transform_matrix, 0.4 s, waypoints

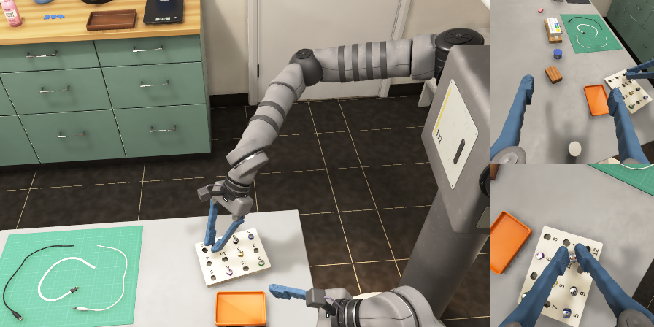R 625 72 61, 34 36 -87, 72 -69 0, 10. L 489 358 222, 80 -20 -57, -25 -97 0, 124. Camera 498 745 1028, 4 -70 -71, -100 -4 -2
right matrix: 0.599 0.723 0.344 0.625 0.627 -0.691 0.360 0.072 0.498 0.000 -0.867 0.061; gripper: 0.010
left matrix: 0.549 -0.248 0.798 0.489 -0.140 -0.969 -0.205 0.358 0.824 0.000 -0.566 0.222; gripper: 0.124

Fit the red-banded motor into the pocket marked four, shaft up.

right matrix: 0.339 0.920 0.197 0.632 0.796 -0.392 0.460 0.091 0.501 0.001 -0.866 0.060; gripper: 0.000
left matrix: 0.548 -0.248 0.799 0.489 -0.140 -0.969 -0.205 0.358 0.824 0.000 -0.566 0.223
